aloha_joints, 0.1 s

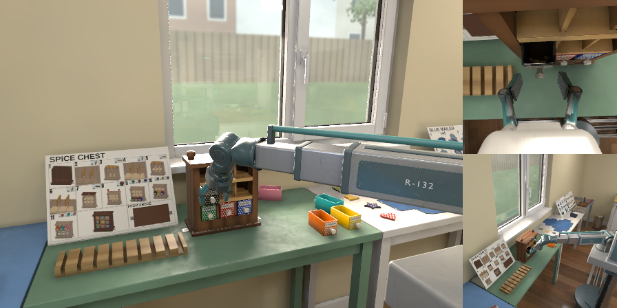R joints -39 91 86 86 -23 -64 43, 673 397 951, 58 1 -82, 2 -100 1, 66. Torso joints 640. Base. Camera -250 652 1318, 92 -31 -23, -32 -95 0
[-0.677, 1.582, 0.086, 0.086, -0.409, -1.112, 0.752, 0.69, 0.640, 0.000, 0.000, 0.000]

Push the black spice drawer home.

[-0.679, 1.578, 0.085, 0.085, -0.411, -1.108, 0.756, 0.69, 0.640, 0.000, 0.000, 0.000]
